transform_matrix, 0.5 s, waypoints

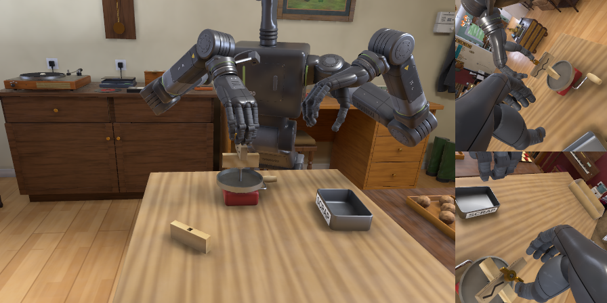R 553 61 938, 0 -1 -100, 65 76 0, 48, tips 16 12 125, 21 75 126, 4 75 125, -12 76 122, -28 77 109. L 487 240 972, 30 -7 -95, -25 96 -15, 44, tips 15 -18 124, 21 -76 125, 4 -76 125, -12 -77 122, -27 -79 109. Base. Camera 1227 259 1153, -89 -30 -34, -33 94 3
right matrix: -0.762 0.648 0.001 0.553 0.648 0.762 -0.006 0.061 -0.004 -0.004 -1.000 0.938; gripper: 0.048; thumb: 0.016 0.012 0.125; index: 0.021 0.075 0.126; middle: 0.004 0.075 0.125; ring: -0.012 0.076 0.122; little: -0.028 0.077 0.109
left matrix: -0.920 -0.249 0.303 0.487 -0.283 0.956 -0.073 0.240 -0.272 -0.153 -0.950 0.972; gripper: 0.044; thumb: 0.015 -0.018 0.124; index: 0.021 -0.076 0.125; middle: 0.004 -0.076 0.125; ring: -0.012 -0.077 0.122; little: -0.027 -0.079 0.109
base: 0.000 0.000 0.000

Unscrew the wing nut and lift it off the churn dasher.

right matrix: -0.763 0.647 0.004 0.557 0.647 0.763 -0.005 0.091 -0.006 -0.001 -1.000 0.939; gripper: 0.039; thumb: 0.013 0.020 0.124
left matrix: -0.920 -0.249 0.303 0.487 -0.283 0.956 -0.073 0.240 -0.271 -0.153 -0.950 0.972; thumb: 0.015 -0.017 0.124; index: 0.021 -0.077 0.125; little: -0.027 -0.078 0.109
